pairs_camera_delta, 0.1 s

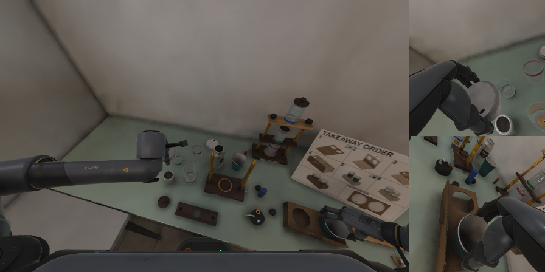R 519 356 541, -1 64 77, -64 -60 49, 76, tips 16 -1 123, 28 92 125, 6 91 125, -14 42 56. L -166 72 584, 0 66 75, 36 70 -62, 78, tips 16 1 124, 28 -94 125, 6 -94 124, -14 -43 56. Base. Head 0 49. Camera 1527, 0 -66 -75

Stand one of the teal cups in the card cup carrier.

R: position x=+0 y=+0 z=+0 grip=+16 thumb thumb_x=+0 thumb_y=-6 thumb_z=+0 index index_x=+1 index_y=+8 index_z=+0 middle middle_x=+0 middle_y=+9 middle_z=+0 ring ring_x=+0 ring_y=-2 ring_z=+7 | L: position x=+0 y=+0 z=+0 grip=-15 thumb thumb_x=+0 thumb_y=-9 thumb_z=+1 index index_x=+0 index_y=+4 index_z=+0 middle middle_x=-1 middle_y=+4 middle_z=+0 ring ring_x=+0 ring_y=+0 ring_z=+0 | base forward=+0 left=+0 turn_left=+0.0
